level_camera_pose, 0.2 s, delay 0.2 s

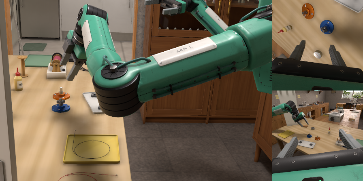R 95 207 1538, -79 7 -60, -61 -17 78, 110. L -208 372 1140, -43 87 26, 43 44 -78, 64. Camera 1285, 2 36 93, 100 -5 0
R524552635421507440439483578110 L448593535457587526543544422064

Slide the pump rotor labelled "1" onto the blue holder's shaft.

R524552635421507440439482578110 L450592534452584525542547422064
